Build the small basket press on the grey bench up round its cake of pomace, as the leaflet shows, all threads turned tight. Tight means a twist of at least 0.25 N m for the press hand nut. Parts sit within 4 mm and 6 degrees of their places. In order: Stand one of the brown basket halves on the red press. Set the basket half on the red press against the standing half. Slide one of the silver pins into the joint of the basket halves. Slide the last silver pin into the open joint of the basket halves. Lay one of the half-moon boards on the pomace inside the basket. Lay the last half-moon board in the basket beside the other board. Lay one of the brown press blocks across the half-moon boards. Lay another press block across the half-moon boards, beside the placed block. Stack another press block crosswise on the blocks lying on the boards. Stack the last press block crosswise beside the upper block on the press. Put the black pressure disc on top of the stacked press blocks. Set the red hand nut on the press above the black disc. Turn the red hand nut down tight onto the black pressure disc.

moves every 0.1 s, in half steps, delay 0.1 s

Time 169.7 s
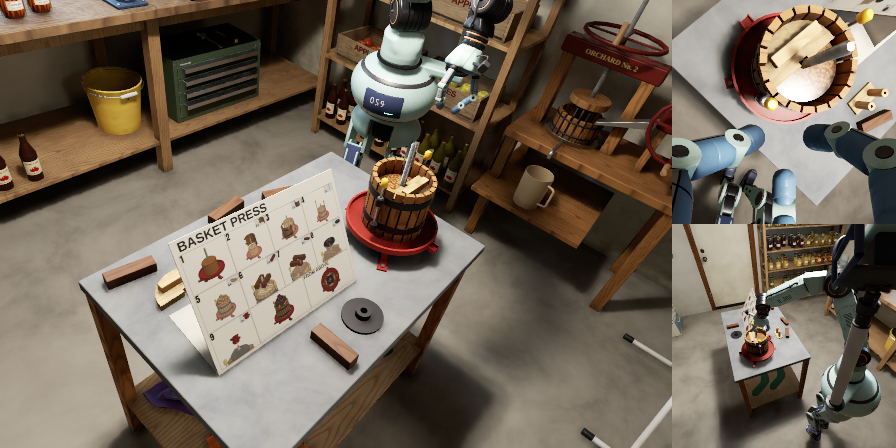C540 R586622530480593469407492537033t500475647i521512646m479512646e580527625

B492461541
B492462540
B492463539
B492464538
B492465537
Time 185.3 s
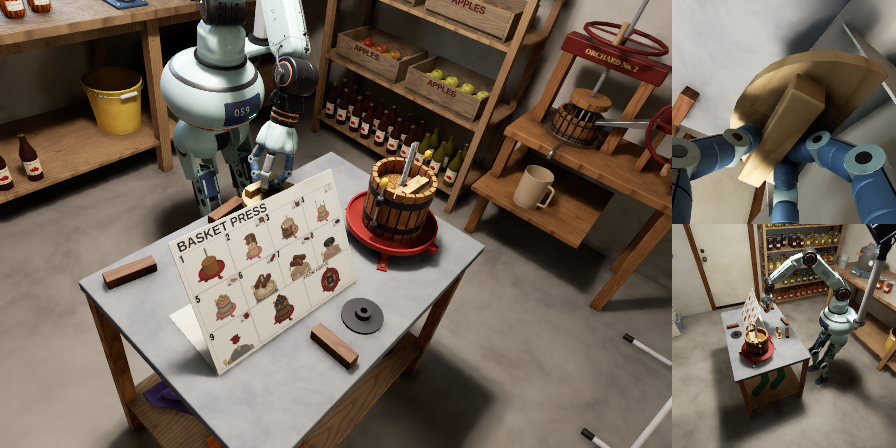C540 R481655470483593468576492435013t500474647i509505644m494505645e462547555

R584444574
R584446574500500500500
R590454570
R596460567t500515494i502494500m503489496
R602470563
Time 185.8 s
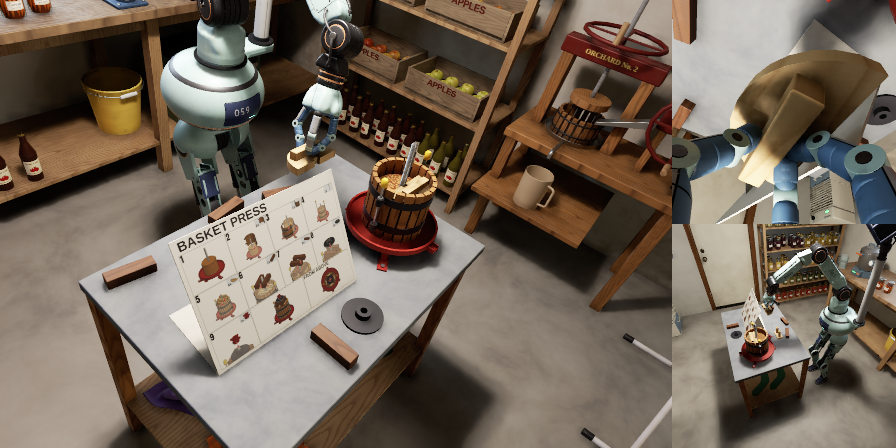C540 R504640490483593466575490435013t500474647i509505644m494505645e468539570

R608484557
R613500547
R617514535
R611526525
R602534517
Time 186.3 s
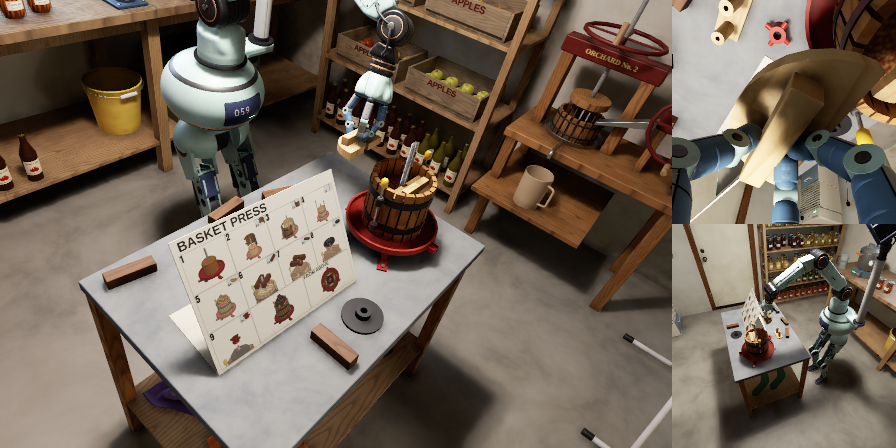C540 R534637504483593467575491435013t500474647i509505644m494505645e482545574

R586536512
R570534510
R550532507
R532528505
R516516502
